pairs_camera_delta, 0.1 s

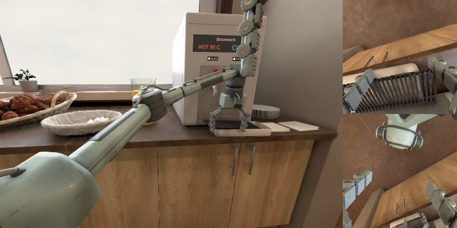R 144 -35 125, 0 96 26, -77 -17 61, 116. L 238 74 569, 0 94 35, -100 1 -3, 116. Camera 255, 0 -96 -26

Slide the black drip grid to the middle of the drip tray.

R: position x=+0 y=+0 z=+0 | L: position x=-5 y=-5 z=-5 rotation rx=+3.1 ry=+0.0 rz=-0.8
